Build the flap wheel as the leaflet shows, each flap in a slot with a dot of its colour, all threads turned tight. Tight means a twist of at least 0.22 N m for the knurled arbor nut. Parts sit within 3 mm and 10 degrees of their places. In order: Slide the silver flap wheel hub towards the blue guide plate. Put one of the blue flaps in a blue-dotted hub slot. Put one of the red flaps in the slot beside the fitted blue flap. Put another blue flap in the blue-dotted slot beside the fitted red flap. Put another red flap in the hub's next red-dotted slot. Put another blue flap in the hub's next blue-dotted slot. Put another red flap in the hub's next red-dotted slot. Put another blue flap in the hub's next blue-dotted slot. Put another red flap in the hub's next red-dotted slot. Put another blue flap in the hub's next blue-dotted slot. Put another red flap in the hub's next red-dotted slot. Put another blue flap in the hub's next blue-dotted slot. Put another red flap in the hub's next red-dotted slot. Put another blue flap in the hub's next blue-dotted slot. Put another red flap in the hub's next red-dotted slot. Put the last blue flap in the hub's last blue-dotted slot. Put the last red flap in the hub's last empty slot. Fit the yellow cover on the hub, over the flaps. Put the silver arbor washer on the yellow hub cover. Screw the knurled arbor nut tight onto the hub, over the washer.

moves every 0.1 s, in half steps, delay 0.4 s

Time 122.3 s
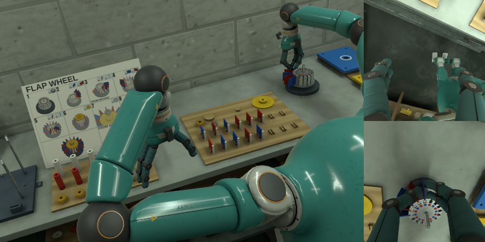C534 R591670577510599504586489550007t500487645i512512647m488512647e632616516 L472639405500600500582500558126t500575645i512426647m488426647e451612340

R432468400500510502500e509474488
R426484392498510502500e500482492
R424494389498512502500e490484495
R424500389498512502500e482484497
R422506387498510504500
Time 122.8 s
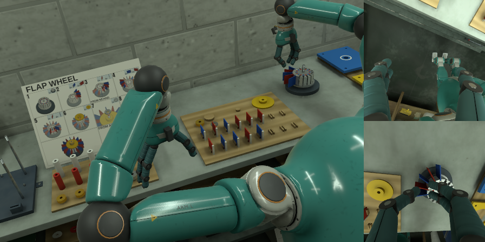C534 R581659562510599504589489545016t500483645i512516647m488516647e633610514 L472639405500600500582500558126t500575645i512426647m488426647e451612340

R424518387498510502500
R426532392500512502500
R432546400500512502500e450494503
R448552423498508502500
R467550450498504502500
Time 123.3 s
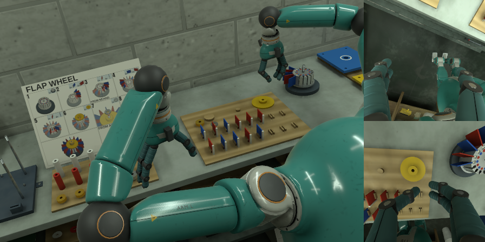C534 R561659532509600503593491536017t500482645i512517647m488517647e630605512 L472639405500600500582500558126t500575645i512426647m488426647e451612340

R483538475
R494522492
R498510500
hold
hold
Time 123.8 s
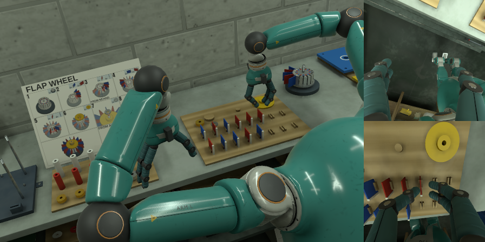C534 R548671511509600503595491529017t500482645i512517647m488517647e618605514 L472639405500600500582500558126t500575645i512426647m488426647e451612340

hold
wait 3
R500512498
R500524498
R498526498
R498522498
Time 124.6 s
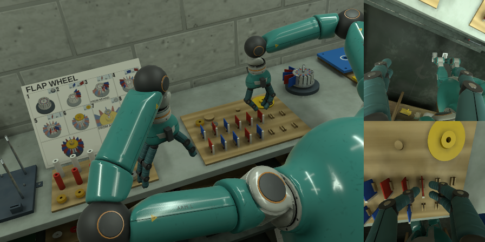C534 R547673511508600502595492529017t500482645i512517647m488517647e617606514 L472639405500600500582500558126t500575645i512426647m488426647e451612340

R500516500
R500510500t500504500i500496500m500496500
R500504500t500505500i500495500m500495500
Ri500495500m500495500
Rt500505500i500495500m500495500
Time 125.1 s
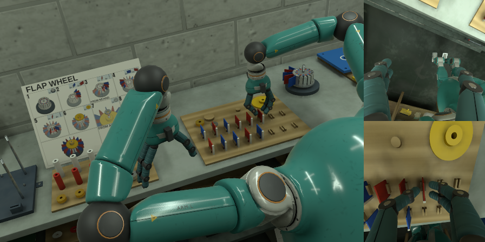C534 R547678510508600502595491529017t500482645i512517647m488517647e616608515 L472639405500600500582500558126t500575645i512426647m488426647e451612340

Rt500505500i500495500m500495500
Rt500505500i500495500m500495500
Rt500505500i500494500m500495500
Rt500501499i500498499m500499499
Rt500505497i500496497m500496497
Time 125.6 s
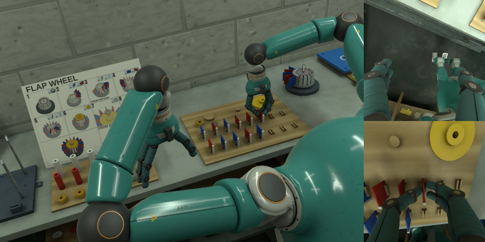C534 R547679510508600502595491530005t500488645i512511647m488511647e616609515 L472639405500600500582500558126t500575645i512426647m488426647e451612340

Rt500509495i500493496m500493496
Rt500510495
R500494500i500493497
R500482500
R500462500
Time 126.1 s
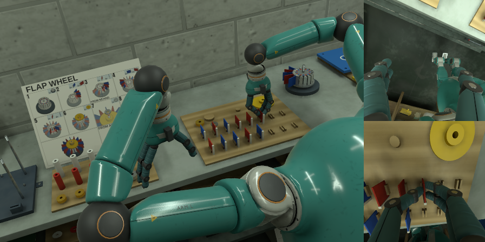C534 R547679510508600502595492529000t500491645i512507646m488508646e616609515 L472639405500600500582500558126t500575645i512426647m488426647e451612340

R502446502e507476490
R509436513500502500500e515474489
R522434529e525478489
R541436554500504500500
R560438580500504500500
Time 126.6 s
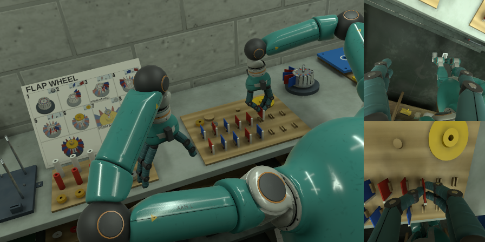C534 R547673510508600502595492530000t500492645i512507646m488507646e617608515 L472639405500600500582500558126t500575645i512426647m488426647e451612340

R571450594500506500500
R574464600500506498500
R576482603500506498500e538508496
R578496605502506498500e532512498
R578502605502506498500e522512499
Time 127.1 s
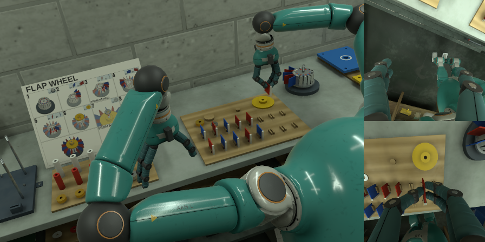C534 R557656524507600502596492527000t500492645i512507646m488507646e626603512 L472639405500600500582500558126t500575645i512426647m488426647e451612340

R578502603500506498500e512512501
R576500603502506500500
R574504600502506500500
R567512592502504498500
R556522575502504498500
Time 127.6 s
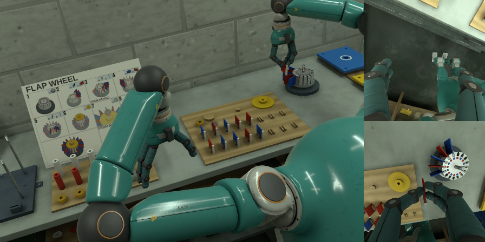C534 R578653552508600501597492521000t500492645i512507646m488507646e635606512 L472639405500600500582500558126t500575645i512426647m488426647e451612340

R535532550
R518536527
R505528510
R500516504
hold
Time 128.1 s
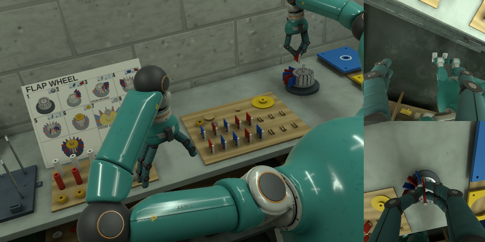C534 R595656576508600501598492516000t500492645i512507646m488507646e632610514 L472639405500600500582500558126t500575645i512426647m488426647e451612340

hold
R500500500
hold
hold
hold
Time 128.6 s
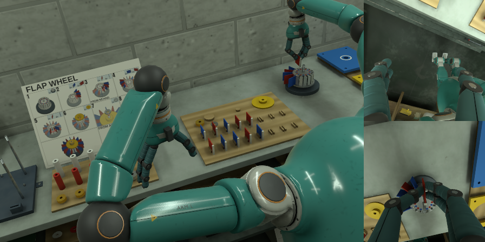C534 R597661579508600501598492516000t500492645i512507646m488507646e632613515 L472639405500600500582500558126t500575645i512426647m488426647e451612340

hold
R498502498500504496500
R498504498500504494500
R498504500500502496500
R500506500
R500506500
R500508500
R500510500
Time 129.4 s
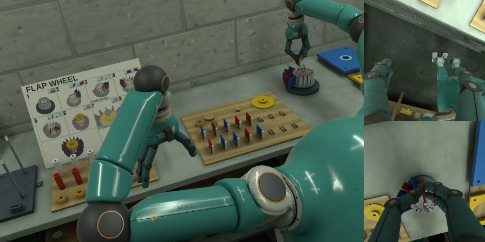C534 R596662578511599502598489515000t500492645i512507646m488507646e631613515 L472639405500600500582500558126t500575645i512426647m488426647e451612340

R500510500
R500506500
hold
hold
R500512500
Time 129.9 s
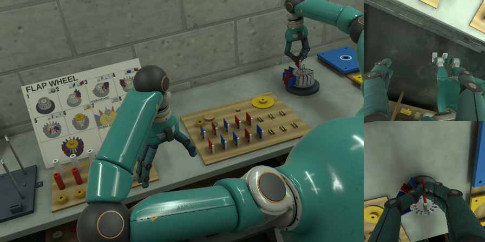C534 R596664578511599501598489514000t500492645i512507646m488507646e631614515 L472639405500600500582500558126t500575645i512426647m488426647e451612340

R500524500
R500526500
R500522500
R500516500
R500510500t500507497i500494498m500495498
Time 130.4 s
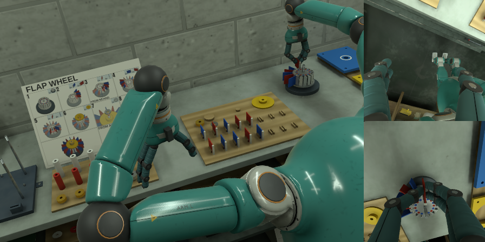C534 R596666578511599501598489514000t500492645i512507646m488507646e632614516 L472639405500600500582500558126t500575645i512426647m488426647e451612340

R500506500t500502499i500498499m500498499
Rt500499500i500501500m500501500
Rt500498500i500502500m500502500
Rt500498500i500502500m500502500
hold
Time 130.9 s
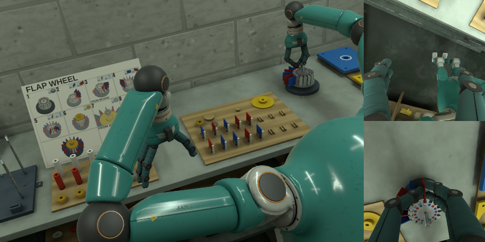C534 R596671578511599501598489514000t500492645i512507646m488507646e633616516 L472639405500600500582500558126t500575645i512426647m488426647e451612340

Ri500502500m500501500
Rt500499500i500502500m500502500
Rt500499500
Rt500498500
Ri500501500
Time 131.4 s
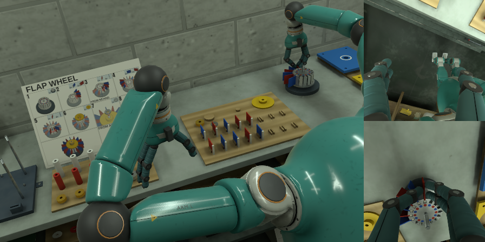C534 R596671578511599501598489514004t500489645i512510646m488510646e633616516 L472639405500600500582500558126t500575645i512426647m488426647e451612340

hold
R500496500
R500490500
R494478494
R487462481t500498500i500502500m500502500e502478492
R474452456500498500500t500495500i500505500m500505500e513468487
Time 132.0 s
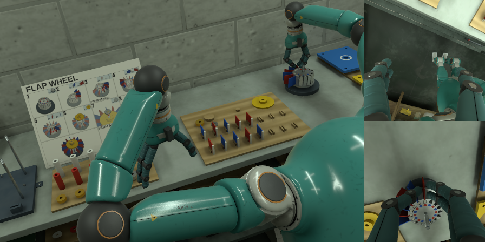C534 R596671578511599501598489514008t500487645i512512646m488512646e633616516 L472639405500600500582500558126t500575645i512426647m488426647e451612340

R458452429500496500500
R443462407
R434476392498496502500
R430490386498494502500
R430498386498494502500
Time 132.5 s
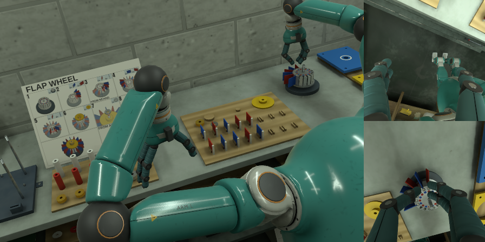C534 R592662572511599502598489515014t500484645i512515646m488514646e634612514 L472639405500600500582500558126t500575645i512426647m488426647e451612340

R428500386498494502500e490482495
R428500386498494502500e476480499
R429500384498496502500e466480500
R429500384498496502500e456480501
R431504384498494502500e446480501
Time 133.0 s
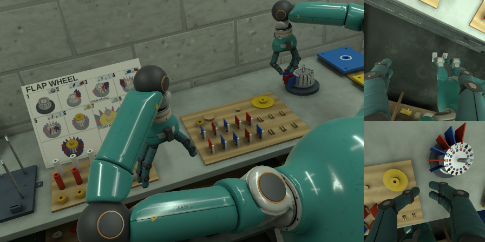C534 R575658542510599503597489520018t500482645i512517646m488516646e638608511 L472639405500600500582500558126t500575645i512426647m488426647e451612340

R431514384498494502500e436480500
R432528388498494502500e426486500
R434540392498494502500e420492499
R447552413e426502500
R462552438498498502500e444506501
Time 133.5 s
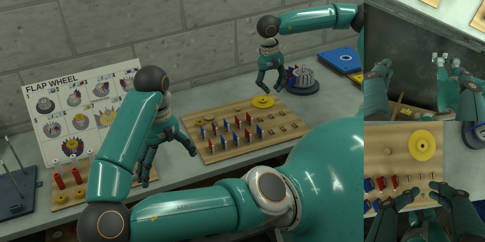C534 R557659511510599503596490525018t500482645i512517646m488516646e628602511 L472639405500600500582500558126t500575645i512426647m488426647e451612340

R480544465
R493528486
R498514498
hold
hold
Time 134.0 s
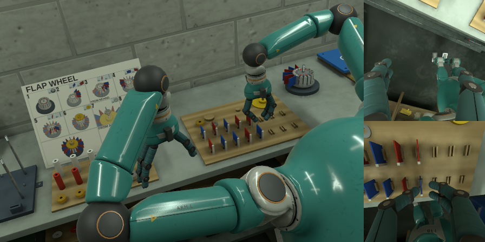C534 R543670487509600503595491529018t500482645i512517646m488516646e609600511 L472639405500600500582500558126t500575645i512426647m488426647e451612340

hold
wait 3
R500512502
R502522504500498500500
R502526504
R500524502
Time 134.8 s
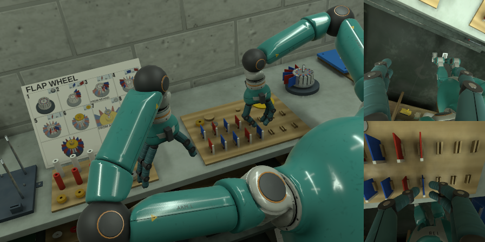C534 R543673486508600503595491529018t500482645i512517646m488516646e607602512 L472639405500600500582500558126t500575645i512426647m488426647e451612340

R500516500
R500510500t500503500i500496500m500497500
Rt500504500i500495500m500496500
hold
Rt500504500i500495500m500496500
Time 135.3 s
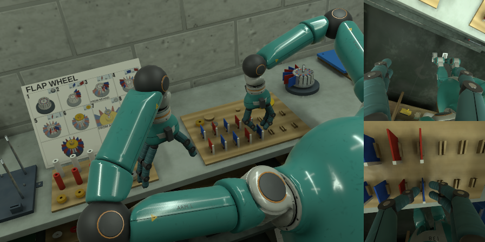C534 R543678487508600503595491530018t500482645i512517646m488516646e606604513 L472639405500600500582500558126t500575645i512426647m488426647e451612340

Rt500504500i500495500m500496500
Ri500495500m500496500
Rt500504500i500495500m500496500
Ri500495500m500496500
Rt500501501m500496501
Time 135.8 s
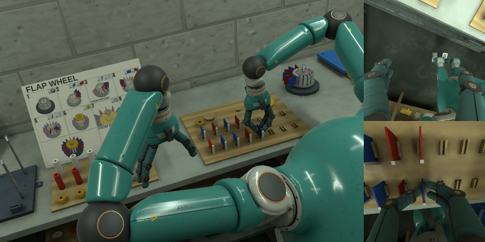C534 R543679487508600503595491530008t500487645i512511647m488512646e606605513 L472639405500600500582500558126t500575645i512426647m488426647e451612340

Ri500499499m500500499
Rt500505498i500496498m500498499
Rt500510495i500494497m500495497
R500500500t500511494i500492496m500493497
R500492500t500510495
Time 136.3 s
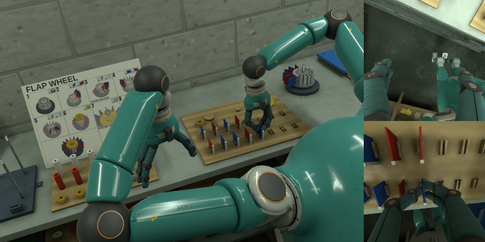C534 R543679487508600503595491530000t500489646i512506647m488507647e606605513 L472639405500600500582500558126t500575645i512426647m488426647e451612340

R500480500i500491496m500493497
R500458502
R502438506
R507428524500504500500
R515430551500508498500e535478492
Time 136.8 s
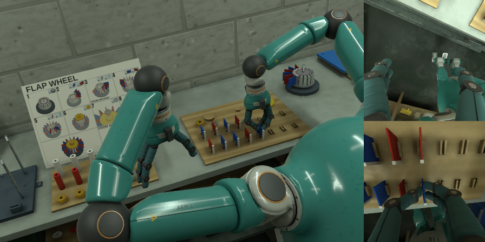C534 R543678487508600503595491530000t500491645i512506646m488507646e606604513 L472639405500600500582500558126t500575645i512426647m488426647e451612340

R527432586500512498500e548486495
R540438612500516500500e556498499
R549458625500518500500e554508503
R555478627500520498500e546514505
R561492624500520498500e542518504
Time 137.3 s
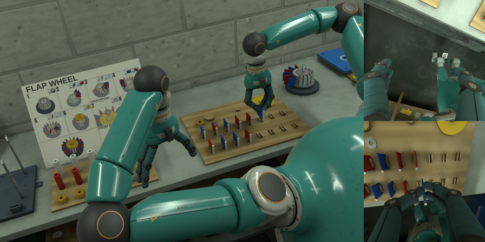C534 R545661495509600503596491526000t500491645i512506646m488507646e612599511 L472639405500600500582500558126t500575645i512426647m488426647e451612340

R565498620502518500500e538518504
R571502616502518500500e534518504
R578502613502520498500e528516502
R584502609502520498500
R588502605502518498500
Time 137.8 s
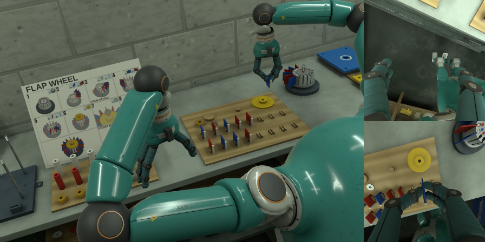C534 R559653528509600500599491509000t500491645i512506646m488507646e625602511 L472639405500600500582500558126t500575645i512426647m488426647e451612340

R592500599502518498500
R597502596502518498500
R595508586502518500500
R588518573502516500500
R563530552502510498500
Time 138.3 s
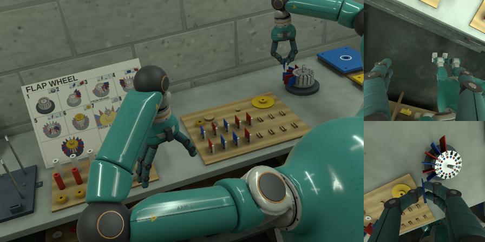C534 R581653558509600498599491491000t500491645i512506646m488507646e633607512 L472639405500600500582500558126t500575645i512426647m488426647e451612340

R534538530502506498500e500510504
R513530513
R504518502
hold
R498502500
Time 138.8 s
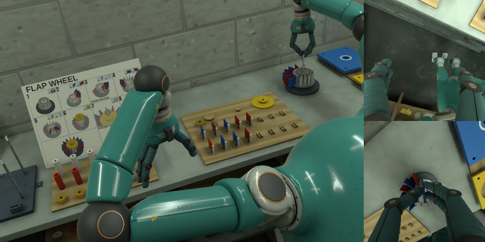C534 R602658578509600497597491478000t500491645i512506646m488507646e633612514 L472639405500600500582500558126t500575645i512426647m488426647e451612340

hold
hold
hold
hold
hold
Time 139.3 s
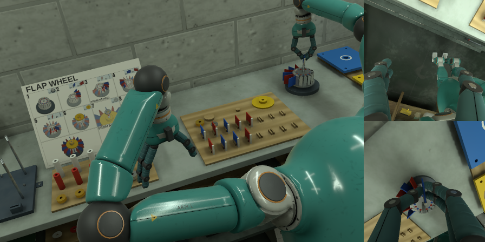C534 R603661578509600498597491477000t500491645i512506646m488507646e634612514 L472639405500600500582500558126t500575645i512426647m488426647e451612340

R498502500500506498500
R498504500500510496500
R498504500498508496500
R500504500
R500506500
R500508500
R500510500
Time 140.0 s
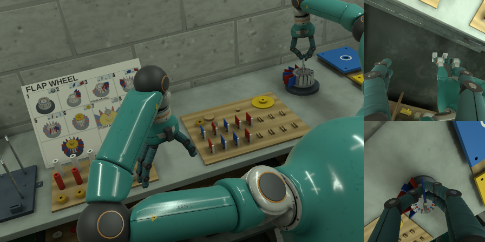C534 R603662578511599498596489473000t500491645i512506646m488507646e633613515 L472639405500600500582500558126t500575645i512426647m488426647e451612340

R500512500
R500510500
hold
hold
hold
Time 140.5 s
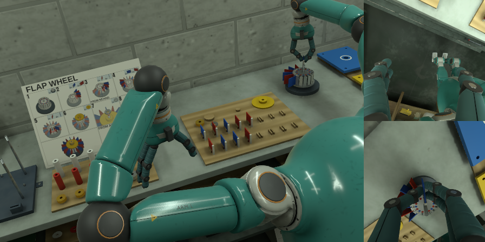C534 R603664578511599497595488472000t500491645i512506646m488507646e632613515 L472639405500600500582500558126t500575645i512426647m488426647e451612340

R500510500
R500520500
R500524500
R500520500
R500516500
R500512500t500507497i500494498m500494498
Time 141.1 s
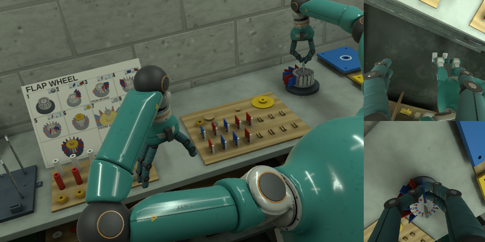C534 R602666578511599497595488472000t500491645i512506646m488507646e633614515 L472639405500600500582500558126t500575645i512426647m488426647e451612340

Rt500502499i500498499m500498499
Rt500499500i500501500m500501500
Rt500498500i500502500m500502500
Rt500498500i500503500m500503500
hold
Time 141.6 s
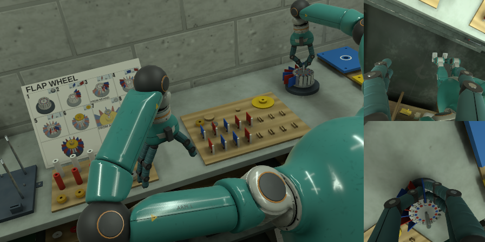C534 R603671578511599497595488472000t500491645i512506646m488507646e634616515 L472639405500600500582500558126t500575645i512426647m488426647e451612340

Ri500503500
Ri500503500m500502500
Rt500499500
hold
hold
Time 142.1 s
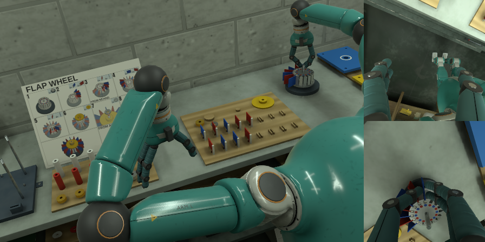C534 R603671578511599497595489472004t500488645i512509647m488510646e634616515 L472639405500600500582500558126t500575645i512426647m488426647e451612340

hold
R500494500
R498484498
R482468493500498500500
R463456484500494502500t500495500i500505500m500505500
R432452464500486502500
R405456446500482500500
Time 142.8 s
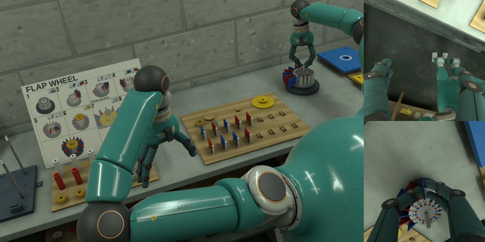C534 R603670578511599497595488472007t500487645i512512647m488512646e634616515 L472639405500600500582500558126t500575645i512426647m488426647e451612340

R388470433500478500500e468474496
R386486423500478500500e468476496
R391496416500476500500
R395498410500476502500
R403500404498476502500
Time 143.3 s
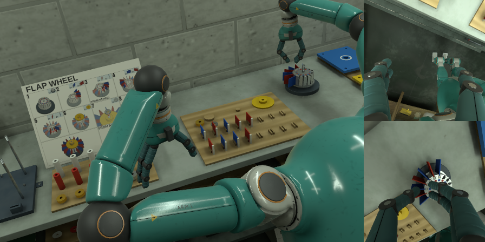C534 R586659569511599498598489482017t500483645i512516647m488516646e630611515 L472639405500600500582500558126t500575645i512426647m488426647e451612340

R410502399498476502500
R416506391498476502500e462482494
R420512385498478502500
R429528384500478502500
R438546386500478502500
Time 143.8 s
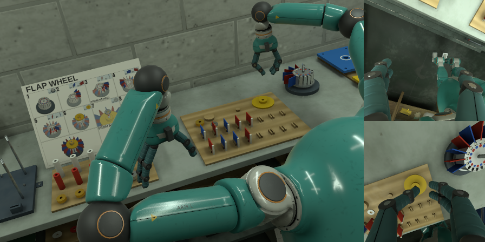C534 R558658544511599501599489505017t500482645i512517647m488517646e621606514 L472639405500600500582500558126t500575645i512426647m488426647e451612340

R455554407498484502500
R472552436498488502500
R486540467
R495524488
R500510498e498496498
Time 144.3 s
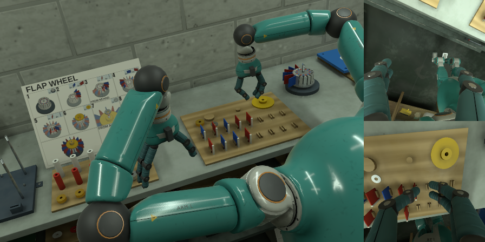C534 R539666514510599503596490526017t500482645i512517647m488517646e610604513 L472639405500600500582500558126t500575645i512426647m488426647e451612340

Re500496498
hold
hold
hold
hold
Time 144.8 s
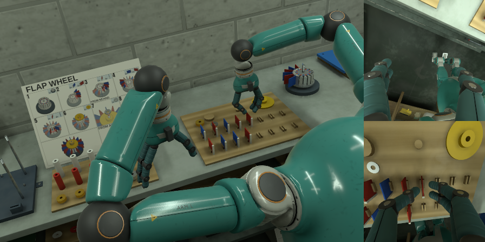C534 R537673507509600503595491529017t500482645i512517647m488517646e606606513 L472639405500600500582500558126t500575645i512426647m488426647e451612340

hold
R500514500
R498524498
R498528498
R500522500500498500500
R500516500
R500510500t500503500i500496500m500497500
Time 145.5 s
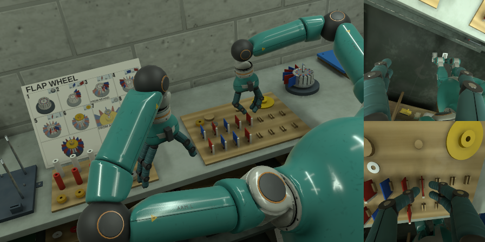C534 R537674507509600503595491529017t500482645i512517647m488517646e606607514 L472639405500600500582500558126t500575645i512426647m488426647e451612340

Rt500504500i500495500m500496500
Rt500504500i500495500m500496500
Rt500504500i500495500m500496500
Rt500504500i500495500m500496500
Rt500504500i500495500m500496500
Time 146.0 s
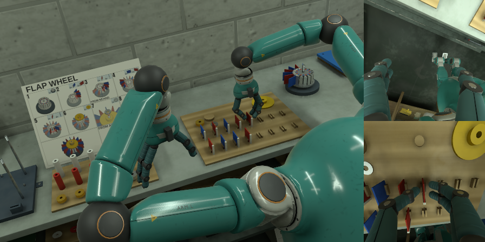C534 R536679507509600503595491530016t500483645i512516647m488516646e605609514 L472639405500600500582500558126t500575645i512426647m488426647e451612340

Rt500504500i500494499m500496500
Rt500504500m500496500
Rt500499500i500499500m500496500
Rt500502499i500498499m500499499
Rt500506497i500495498m500497498
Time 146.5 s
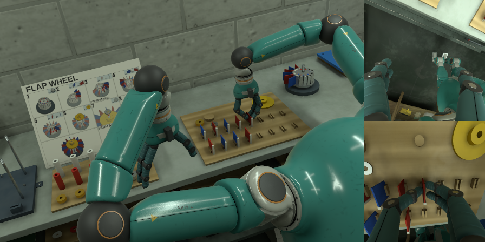C534 R536679507509600503595491530003t500489645i512509647m488510646e605609514 L472639405500600500582500558126t500575645i512426647m488426647e451612340

Rt500511495i500492496m500495497
R500498500t500511495i500491496m500493497
R500490500
R500476500
R502454502
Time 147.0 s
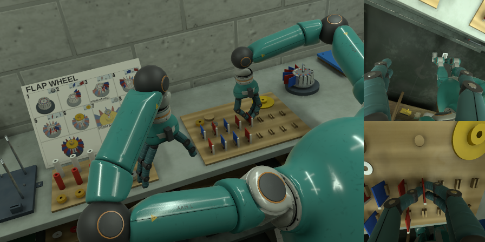C534 R536679507509600503595491530000t500490645i512507647m488508646e605609514 L472639405500600500582500558126t500575645i512426647m488426647e451612340

R508434506500502500500e511468489
R523422521500510500500
R544418541500516500500
R570420564498524498500
R587420583500532498500
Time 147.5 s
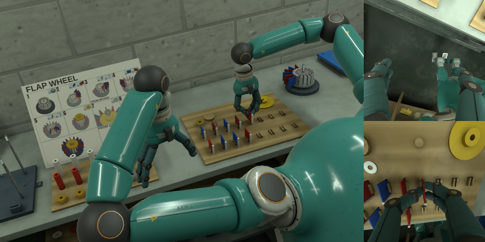C534 R537676507509600503595491530000t500491645i512506646m488507646e606607514 L472639405500600500582500558126t500575645i512426647m488426647e451612340

R597426592500536500500
R601438594500536500500e565492490
R603462594500538498500
R601484594500538498500
R601498594500536498500
